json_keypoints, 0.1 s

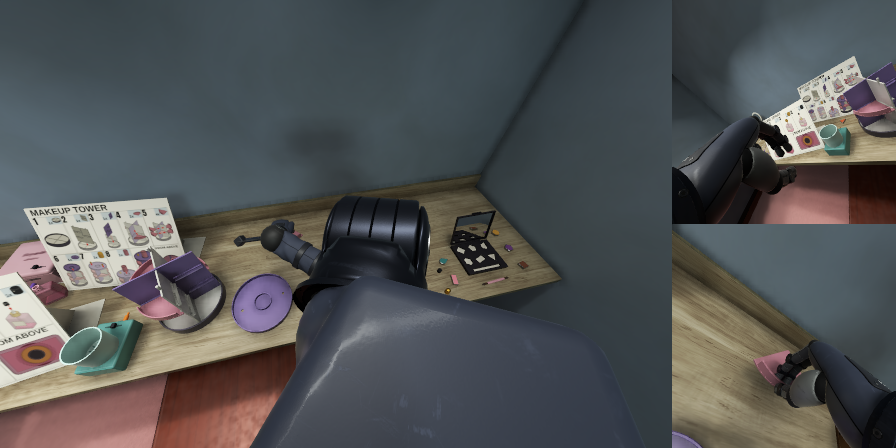R 402 -484 90, 5 -10 -99, 41 -91 11, 0, tips 15 40 125, 24 54 125, 6 53 126, -9 40 59, -21 40 54. L 510 200 361, 37 -21 -90, -78 46 -43, 22, tips 15 -29 124, 24 -65 125, 6 -65 125, -10 -41 66, -21 -39 60. Base. Head -73 50. Camera 72 -74 760, 18 -62 -76, -96 -29 0
{"right": {"points": [396.1, -471.6, 209.2, 398.0, -474.9, 88.9, 406.1, -493.1, 91.2], "thumb": [14.9, 40.4, 124.5], "index": [24.3, 53.9, 124.9], "middle": [5.8, 53.4, 126.4], "ring": [-9.4, 40.3, 58.9], "little": [-21.1, 39.9, 53.5]}, "left": {"points": [465.4, 225.9, 469.2, 493.5, 209.9, 351.8, 526.0, 190.9, 369.5], "thumb": [15.0, -28.5, 124.0], "index": [23.8, -65.0, 124.9], "middle": [6.3, -65.3, 125.4], "ring": [-9.8, -40.6, 66.4], "little": [-21.1, -38.8, 59.9]}, "base": [0.0, 0.0, 0.000], "head": [-1.282, 0.866]}

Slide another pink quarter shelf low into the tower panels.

{"right": {"points": [413.1, -442.6, 230.5, 417.2, -446.9, 110.3, 428.1, -463.6, 112.9], "thumb": [16.8, 60.0, 116.7], "index": [21.9, 45.9, 121.8], "middle": [5.4, 43.3, 121.4], "ring": [-9.5, 40.8, 57.8], "little": [-21.0, 40.7, 52.5]}, "left": {"points": [465.5, 225.7, 469.2, 493.6, 209.7, 351.8, 526.2, 190.8, 369.5], "thumb": [15.0, -28.3, 124.0], "index": [23.7, -65.1, 124.9], "middle": [6.3, -65.2, 125.5], "ring": [-9.9, -40.7, 66.4], "little": [-21.3, -39.2, 59.5]}}
